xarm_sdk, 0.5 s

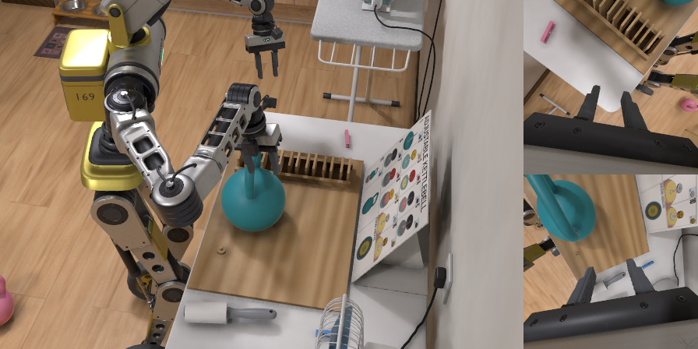R 353 -245 1060, 21 -2 -98, 92 -33 20, 52. L 384 297 941, 9 -36 -93, -97 -23 0, 36. Base. Camera 307 -1465 2204, 2 72 -69, 100 -3 0
right.set_servo_cartesian([353.1, -245.1, 1060.1, 168.3, -2.9, 71.2])
right.set_gripper_position(399)
left.set_servo_cartesian([384.1, 297.2, 941.4, -179.9, -21.6, -76.8])
left.set_gripper_position(276)
base.move(0.0, 0.0, 0.0)

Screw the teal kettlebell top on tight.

finish()
